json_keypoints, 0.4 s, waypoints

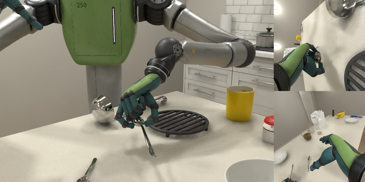R 587 -82 304, 36 67 -66, 90 -43 5, 96, tips 15 -12 123, 21 106 124, 4 106 125, -13 107 122, -28 104 102. L 546 178 49, 50 16 -85, -30 95 0, 14, tips 17 -26 107, 18 -66 107, 6 -45 63, -10 -43 56, -22 -42 51. Camera 1236 216 349, -96 -6 -28, -6 100 -1
{"right": {"points": [544.0, -162.2, 382.8, 534.9, -57.1, 301.2, 639.2, -107.5, 307.1], "thumb": [14.9, -12.0, 123.1], "index": [21.1, 105.6, 124.2], "middle": [3.9, 106.3, 125.3], "ring": [-12.6, 106.7, 121.6], "little": [-28.2, 104.3, 102.2]}, "left": {"points": [486.0, 158.8, 151.5, 540.5, 194.3, 49.2, 550.9, 161.4, 49.2], "thumb": [17.4, -26.2, 106.6], "index": [17.8, -66.2, 107.3], "middle": [6.1, -45.2, 62.9], "ring": [-10.5, -42.8, 56.2], "little": [-22.0, -41.8, 51.1]}}

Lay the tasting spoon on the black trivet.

{"right": {"points": [544.0, -162.2, 382.7, 534.9, -57.2, 301.2, 639.2, -107.6, 307.0]}, "left": {"points": [485.8, 158.7, 160.5, 542.5, 187.4, 58.1, 548.5, 168.2, 58.1], "thumb": [17.5, -30.8, 104.7], "index": [18.7, -60.0, 104.9], "middle": [6.0, -45.0, 63.2], "ring": [-10.7, -42.8, 56.0], "little": [-21.6, -41.6, 51.5]}}
